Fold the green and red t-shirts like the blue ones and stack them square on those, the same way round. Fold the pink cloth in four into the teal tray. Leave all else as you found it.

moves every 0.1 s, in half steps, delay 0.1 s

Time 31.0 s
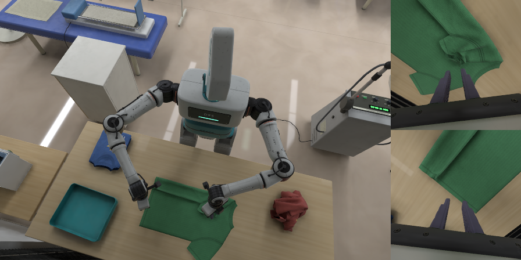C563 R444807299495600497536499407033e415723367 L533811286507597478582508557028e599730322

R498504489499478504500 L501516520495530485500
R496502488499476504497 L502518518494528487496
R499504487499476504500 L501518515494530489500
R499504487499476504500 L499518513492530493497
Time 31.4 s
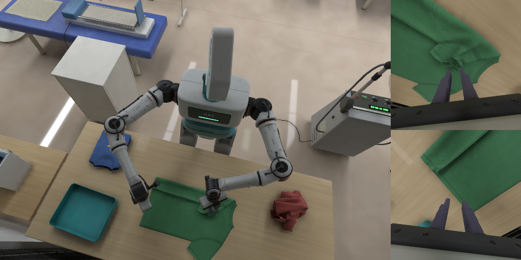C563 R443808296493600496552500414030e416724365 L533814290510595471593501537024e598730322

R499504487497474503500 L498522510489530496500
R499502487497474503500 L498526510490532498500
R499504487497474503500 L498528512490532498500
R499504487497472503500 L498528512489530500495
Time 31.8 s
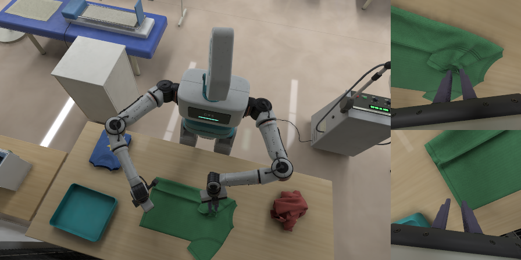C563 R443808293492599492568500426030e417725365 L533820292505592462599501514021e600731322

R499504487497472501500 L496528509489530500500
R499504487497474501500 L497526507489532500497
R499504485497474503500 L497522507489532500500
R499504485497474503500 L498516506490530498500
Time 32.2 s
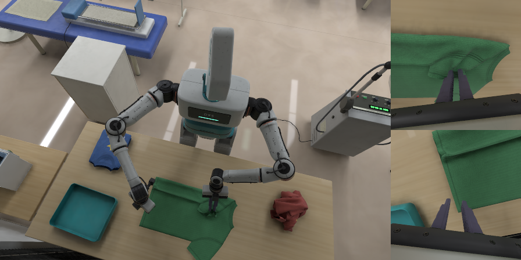C563 R443809290492599488581500442030e417726365 L532825294494589454599501490013e604734323

R499504485497476503500 L497510501492524499497
R499504487497478503500 L496506494494518500500
R499504487497482501500 L496504483496508500500
R499504487497484501500 L496502473497502501500
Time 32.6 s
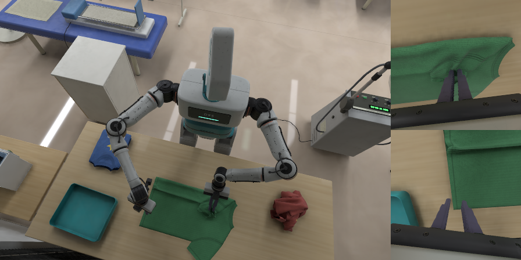C563 R442810287493599485591500458030e417727364 L531827292488586451597500477010e606735324

R499504487497484501500 L492502460
R499504485497484501500 L491502451497500501500
R499504485497486501500 L490500447497500501503
R499506485497486501500 L487500444
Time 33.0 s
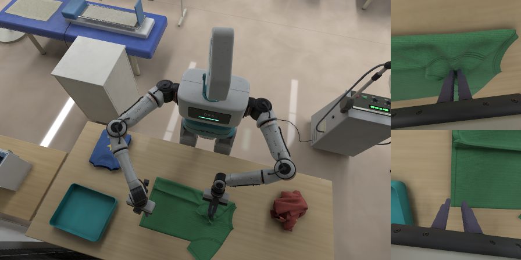C563 R442811284494598483594500467030e418728363 L530827283488586450597500476010e604735323

R498506482496486500500 L486500441497500501500
R498508482496486500500 L486496441496500500512
R497512480497492501500 L485474439491500501500
R497516473497498501500 L485450434486500503507
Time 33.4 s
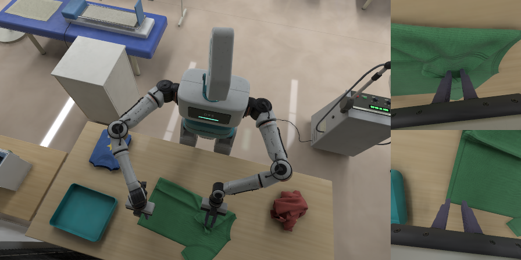C563 R442813280495598480597500476030e419730362 L526825270487584447597500476023e600735322

R500518472 L482446429485500505500e484478496
R499520476497500501500 L480458424488500504500
R498520478 L479478421490500503500
R495518479497500501500 L478494419491500501500
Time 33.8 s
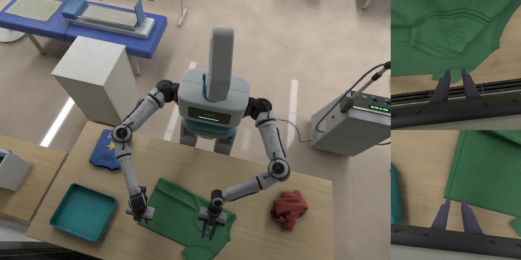C563 R441817275495598479597500476030e424733359 L522816253485578440597500476030e595732322

R496516481 L479508415493500502500
R496514483497500501500 L479514415493500502500
R499512487 L482516429493500502500
R499508491 L485514449495500502500
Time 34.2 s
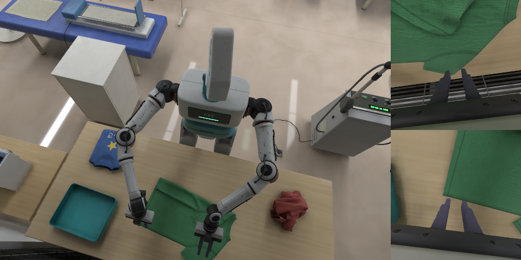C563 R441820271494597477597500476030e427736357 L518819236485575436597500477030e583739321

R500504496498500499500 L492508471
L497504490
hold
hold
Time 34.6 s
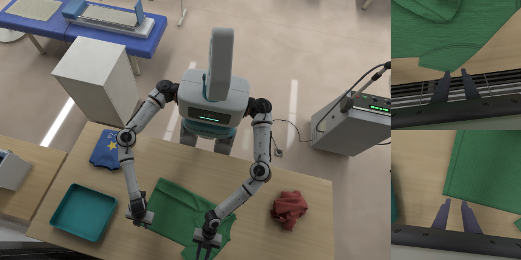C563 R441821271494597477597500476030e427736357 L517820232484575435597500476030e580741322

hold
hold
R507500509503506499500 L504500517503502497500
R518500520503514499500e498484499 L507502537508504495500
R529500530503524497500e496484500 L511502556515508495500
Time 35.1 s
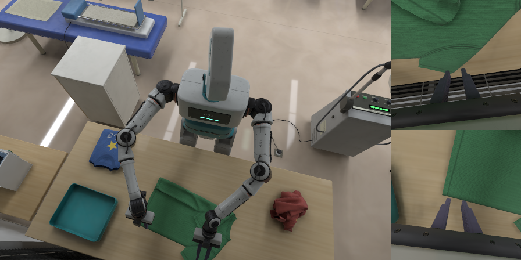C563 R442821272494597478596500473030e427735357 L517820234485576437597499476030e582739321

R535500537504530495497 L515502568520510493497
R536500540506532496500 L515502572521510491500
R534500541507534494500 L513504572523510492500
R530500539507534494500 L513504567523510492500
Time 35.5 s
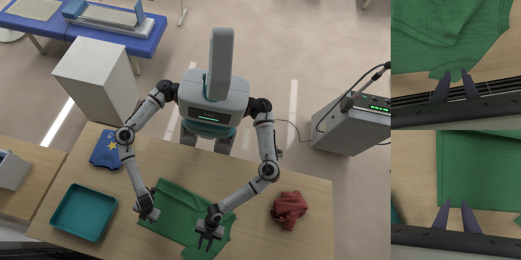C563 R449821280492598482588498452027e425733358 L520820249485584449595498469030e590735321

R527502536507532494497 L512502563523510492497
R527502536507532494500 L511502560523510492500
R525500535506532496500 L513504556523510492500
R523500535506532496500 L510502553521510491500
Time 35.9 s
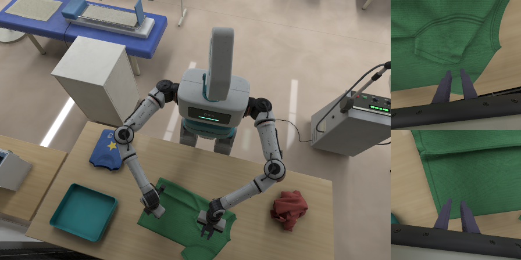C563 R455821288493599488573497432024e425731358 L523821262487592464592498461024e593732321

R521500534507534494500 L509502549521510491500
R518502532507534494500 L510502547521510491500
R516502532506532496497 L509502544523510492497
R514502531506532496500 L508500540523510492500
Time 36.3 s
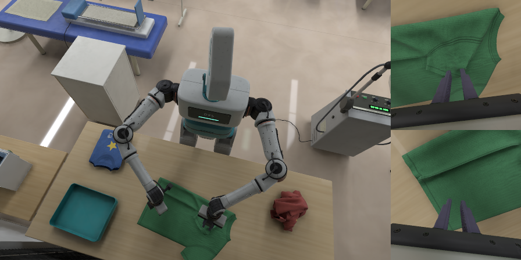C563 R460821295494600494554498416024e424731359 L525821273491598480589498454024e593732321

R512504530507532494500 L507504537521510491500
R509520531505532491500e489506506 L506518534519510490500
R506536528505530493500e491512507 L506532530519510490500
R504538519504520495500e497514503 L505536519514506492500
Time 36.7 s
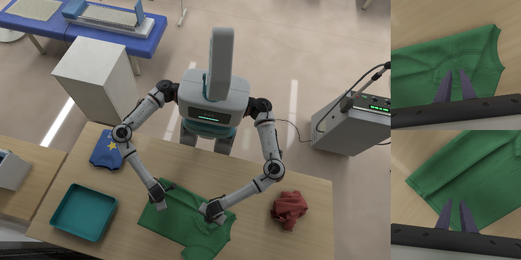C563 R462824302498600499532500405021e422732360 L527824281497600496585500447021e589734321

R502530505501510496500e499512502 L502530507506504496500
R502518501e499508502 L502518501
Re500510500 L501508498
R500502500500500500500
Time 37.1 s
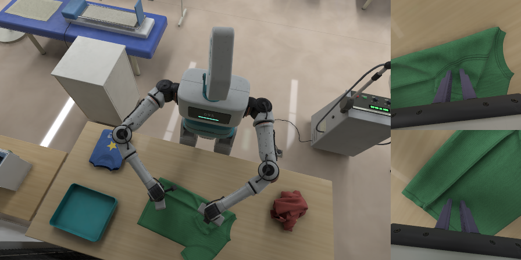C563 R462830303500600500525500403021e422735360 L527829283500600500583500444021e587737321

hold
L500502500
hold
L502502501500498500500
R500502496500494500500 L503504510500492500500
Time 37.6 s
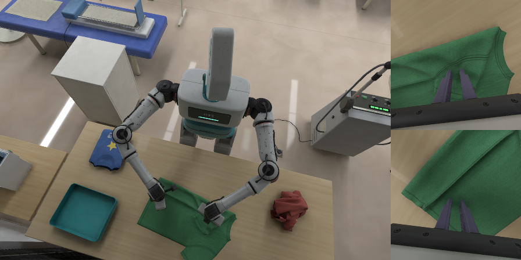C563 R462830303500600500525500403021e422735360 L527829283500600500583500445021e587737321

R499502491500488500500 L505504519500488500500
R498502489500484500500 L507504526500486500500
R499502487500482500500 L511504528501482498500
R499502485500480500500 L509504531503480499500
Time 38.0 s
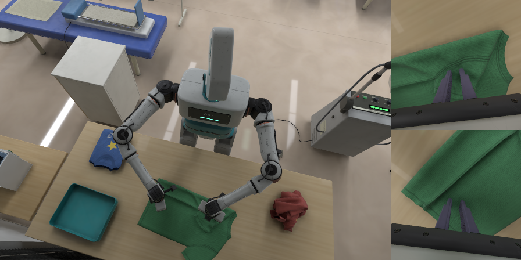C563 R462830301500600500535500406021e423736360 L529829287500600499589500454021e591736321

R499502485500480500500 L509504533502480501500e519490501
R501502485500480500500 L508504535502480501500e517484500
R502502484500480500500e514500492 L507504537502480501500e515490499
R505502482500478500500 L506504539503478499500e518498503
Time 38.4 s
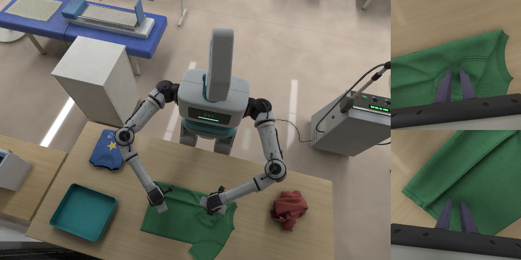C563 R462830298500600501549500413021e425736358 L530829294500600500595500468021e595733322

R505504481500476500500 L506504541501476498500e515494501
R506504483500476500500 L503504542500476500500
R509502482498476499500 L503504542502476501500
R512502481498474499500 L503504542503474499500
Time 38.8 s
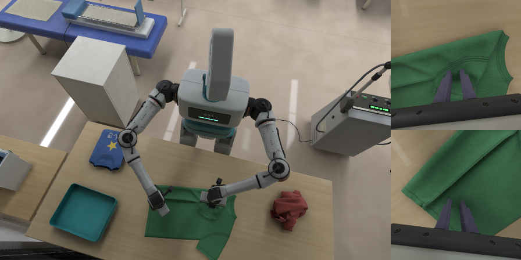C563 R464830295500600501563500423021e429737356 L531829303500600499599500485021e598732322

R512502481500474500500 L502504544503474499500
R513502482500474500500 L500504545502474501500
R516502480498474499500 L500504545502474501500
R520502482497474501500 L497504546502474501500
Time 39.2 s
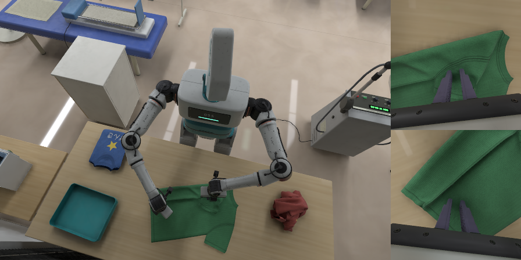C563 R467830291500600500577500437021e433739354 L531829312500600500600500505021e599731322

R518502486499474502500 L496504544502474501500
R512502490500484500500 L498504527501484498500
L500504511501494498500
hold
